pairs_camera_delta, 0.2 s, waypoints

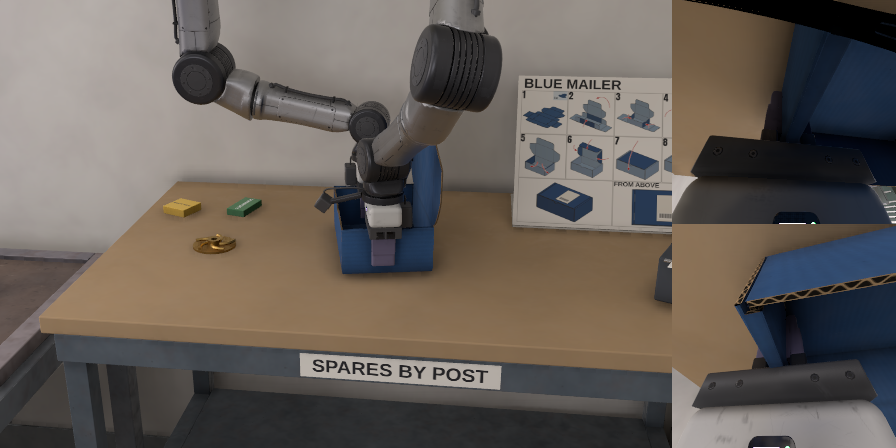R 79 55 1499, 1 93 36, -5 -36 93, 9. L 66 -27 1714, 1 93 36, 5 36 -93, 9. Base. Camera 622, -1 -93 -36

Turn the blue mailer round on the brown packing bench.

R: position x=-19 y=-2 z=+8 rotation rx=+0.1 ry=+8.9 rz=+3.4 grip=-9 | L: position x=+15 y=-3 z=+8 rotation rx=+0.1 ry=+8.9 rz=+3.4 grip=-4 | base forward=+0 left=+0 turn_left=+0.1
